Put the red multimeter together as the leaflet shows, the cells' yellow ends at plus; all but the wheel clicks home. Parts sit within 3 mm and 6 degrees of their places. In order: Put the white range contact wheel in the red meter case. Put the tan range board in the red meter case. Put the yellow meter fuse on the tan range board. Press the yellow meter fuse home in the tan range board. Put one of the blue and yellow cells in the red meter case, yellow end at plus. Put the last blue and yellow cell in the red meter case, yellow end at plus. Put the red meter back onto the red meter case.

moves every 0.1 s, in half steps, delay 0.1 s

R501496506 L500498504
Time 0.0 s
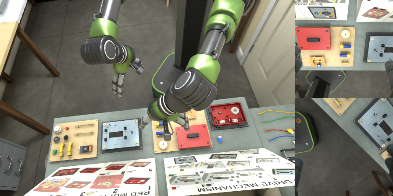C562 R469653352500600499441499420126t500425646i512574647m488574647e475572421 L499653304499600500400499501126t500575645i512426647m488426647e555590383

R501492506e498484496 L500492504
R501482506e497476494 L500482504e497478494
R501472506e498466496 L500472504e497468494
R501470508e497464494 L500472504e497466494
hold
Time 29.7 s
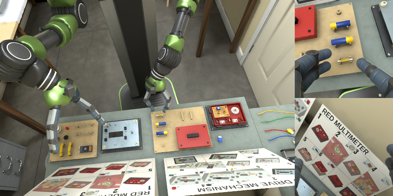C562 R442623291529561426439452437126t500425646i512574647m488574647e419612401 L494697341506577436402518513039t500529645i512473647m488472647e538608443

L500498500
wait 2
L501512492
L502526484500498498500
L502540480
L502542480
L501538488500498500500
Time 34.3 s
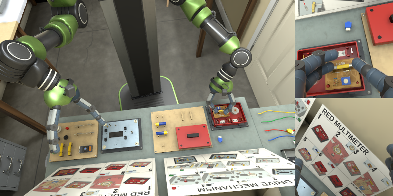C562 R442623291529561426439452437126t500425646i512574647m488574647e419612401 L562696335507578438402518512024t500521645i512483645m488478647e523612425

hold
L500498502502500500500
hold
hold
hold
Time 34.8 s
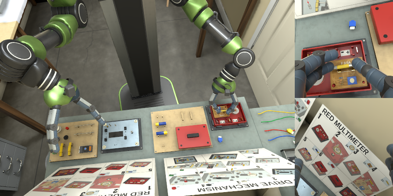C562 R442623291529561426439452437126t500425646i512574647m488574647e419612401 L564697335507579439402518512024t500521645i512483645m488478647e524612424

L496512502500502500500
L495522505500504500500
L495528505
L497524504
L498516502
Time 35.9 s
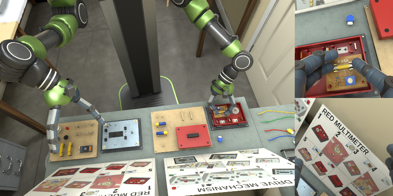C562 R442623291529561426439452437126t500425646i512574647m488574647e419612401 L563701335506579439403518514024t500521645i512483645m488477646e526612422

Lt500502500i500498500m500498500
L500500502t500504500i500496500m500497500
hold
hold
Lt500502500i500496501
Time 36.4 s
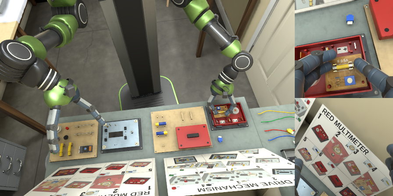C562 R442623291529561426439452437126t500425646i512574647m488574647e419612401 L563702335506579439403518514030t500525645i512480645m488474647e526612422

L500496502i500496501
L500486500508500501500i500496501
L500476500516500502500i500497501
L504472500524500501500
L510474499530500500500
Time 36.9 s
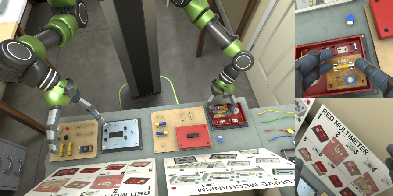C562 R442623291529561426439452437126t500425646i512574647m488574647e419612401 L563700335506581441403517515035t500527645i512475646m488474647e526612422

L518482498532498502500
L524490499532498502500
L528496499532498502500
L528498501532498502500t500501501
L528498499532498502500
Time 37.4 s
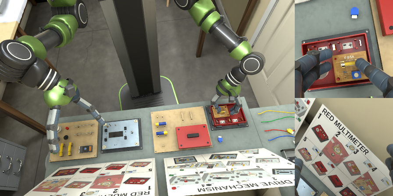C562 R442623291529561426439452437126t500425646i512574647m488574647e419612401 L567697335505591460402513517035t500527645i512474646m488474647e530612417

L526498499532498502500
L518506500524500501500
L510514501516500502500
L504522501
L502522502
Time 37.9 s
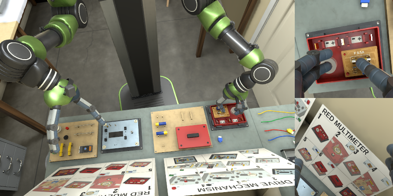C562 R442623291529561426439452437126t500425646i512574647m488574647e419612401 L571698335504597478402508518036t500528646i512474646m488474647e537611408

Lt500499500
hold
L502512502
L502512502
hold
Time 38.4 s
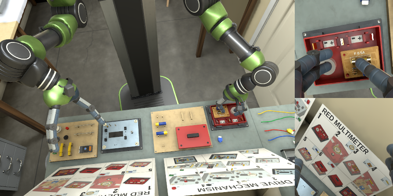C562 R441623291529561426439452437126t500425646i512574647m488574647e419612401 L571700335503598479402507518035t500527645i512474646m488474647e539610406

hold
L496488502497508492500t500496500i500505500m500505500
L484470502497520488500
L447462498492536483500t500496500m500505500
L409466497491550479500t500496500i500503500m500504500
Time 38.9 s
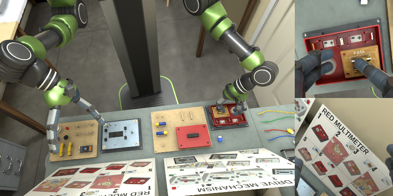C562 R442623291529561426439452437126t500425646i512574647m488574647e419612401 L571699335504598479403508522030t500524645i512477646m488477647e538611407

L373482497489558477500m500503499
L357490497489564475500i500502500m500502500
L352498496487564475500t500498500i500502500m500502500
L352500494487566477500t500501500i500499500m500499500
L352504494487564477500t500500501i500500501m500500501
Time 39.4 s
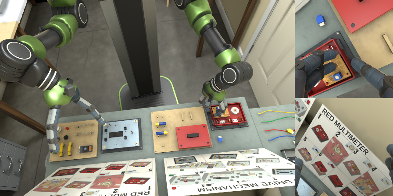C562 R441623291529561426439452437126t500425646i512574647m488574647e419612401 L549695334509595470420525555022t500520645i512481646m488481646e528612418

L352504496489564477500i500500501m500499500
L352504496489564477500i500501500m500501500
L354504496489566477500m500501500
L354506496487564479500
L360506495487562479500
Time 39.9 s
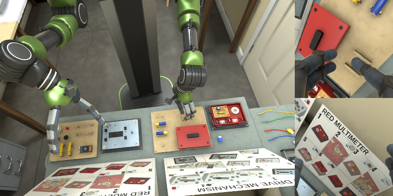C562 R442623291529561426439452437126t500425646i512574647m488574647e419612401 L520695332509591459457541580022t500520646i512481647m488481647e528612423

L379506497490554483500
L403506498492544487500
L437504500497528492500
L468502500
L488500501500506498500
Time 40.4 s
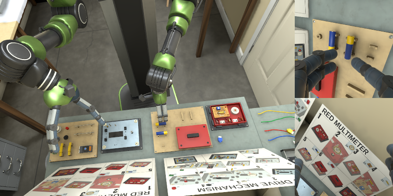C562 R441623291529561426439452437126t500425646i512574647m488574647e419612401 L497697331504587451492550586022t500520646i512481647m488481647e527612419

hold
L500498502
hold
L501510496
L504532487
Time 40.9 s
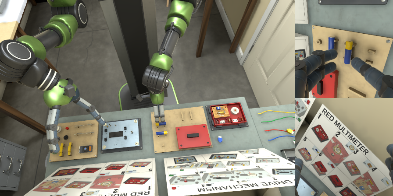C562 R441623291529561426439452437126t500425646i512574647m488574647e419612401 L495697331503587450495550587022t500520646i512481647m488481647e527612418

L506546483
L504550485
L503540494
hold
L500510502
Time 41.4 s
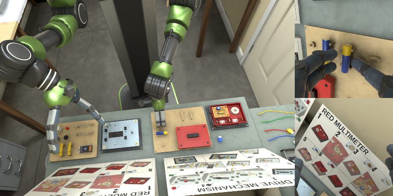C562 R441623291529561426439452437126t500425646i512574647m488574647e419612401 L496705328504587451495550587022t500520646i512481647m488481647e525612413

hold
hold
hold
Lt500494500i500504500m500505500
Li500505500m500506500
Lt500493500i500505500m500506500
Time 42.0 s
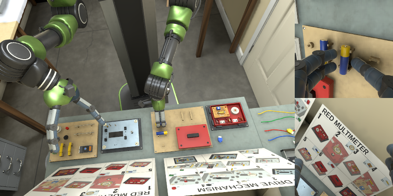C562 R441623291529561426439452437126t500425646i512574647m488574647e419612401 L496706328503587450495550587020t500519646i512482647m488482647e525612413

Lt500493500i500505500m500506500
Lt500493500i500505500m500506500
Lt500497499i500501500m500502499
Lt500495497i500503499m500505498
Lt500491495i500506497m500507496
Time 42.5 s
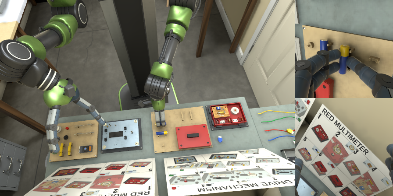C562 R441623291529561426439452437126t500425646i512574647m488574647e419612401 L496706328503587450495550587009t500513647i512487647m488487648e525612413

Lt500489495i500508496m500509496
Lt500490496i500507497
hold
hold
L502474502500500502500
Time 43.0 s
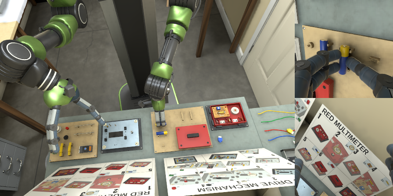C562 R441623291529561426439452437126t500425646i512574647m488574647e419612401 L496706328503587450495550587007t500512646i512488646m488488647e525612413

L510452501504500501500
L544438501508500501500
L583444500514500500500
L621460499518500502500
L645478498520500502500
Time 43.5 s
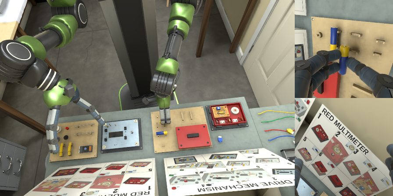C562 R441623291529561426439452437126t500425646i512574647m488574647e419612401 L503697328502589455494545589007t500512646i512488647m488488647e526612415

L659492499522498501500
L663498500522498499500
L663502500522498499500
L663506500522500499500
L663510500522500499500
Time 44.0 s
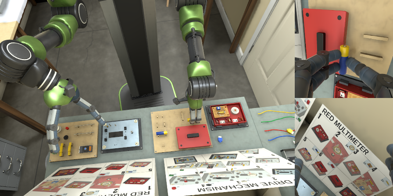C562 R442623291529561426439452437126t500425646i512574647m488574647e419612401 L534696327501595468493532595007t500512646i512488647m488488647e528612412

L659512499522500499500
L641510499518498500500
L615510500516498500500
L573506501
L538502501506500497500
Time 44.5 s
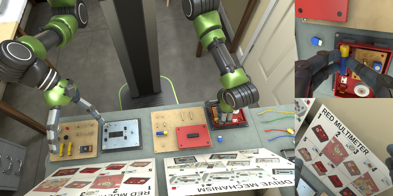C562 R442623291529561426439452437126t500425646i512574647m488574647e419612401 L562698327500598481493519598007t500512646i512488647m488488647e535609398

hold
hold
hold
hold
L498512502500502498500
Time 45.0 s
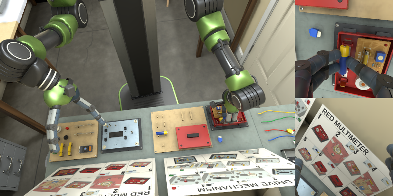C562 R442623291529561426439452437126t500425646i512574647m488574647e419612401 L565698327501598482493518598007t500512646i512488647m488488647e537608395

L498522502
L498526502502502498500
L498522502
L498514502
hold
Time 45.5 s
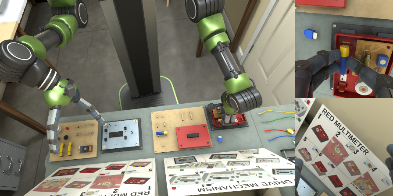C562 R442623291529561426439452437126t500425646i512574647m488574647e419612401 L565702327502599483494517598007t500512646i512488647m488488647e538608393

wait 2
Lt500495498i500504498m500505498
Lt500498500i500501500m500502500
Lt500501500i500499500m500499500
Lt500502500i500498500m500498500
L500500502t500504500i500497500m500497500
